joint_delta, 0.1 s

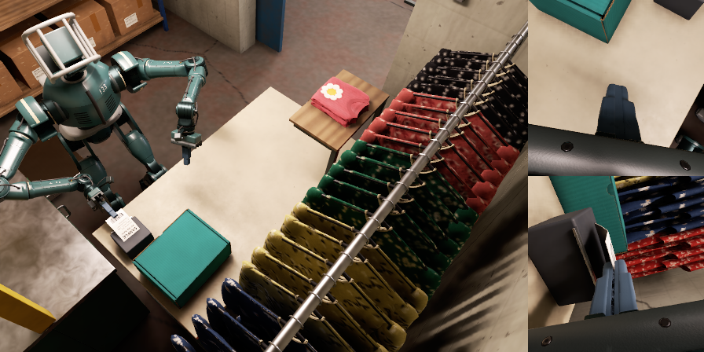R joints 86 53 -121 126 -29 -74 27, 526 -192 109, 100 9 -4, 4 -2 100, 0. L joints 105 41 -90 86 102 -70 -21, 578 140 229, 35 -38 -85, -89 -43 -18, 0. Torso joints 304. Base. Camera 1413 -239 1501, -39 37 -84, 66 75 3

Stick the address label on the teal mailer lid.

R531502520524553511463503 B500500500
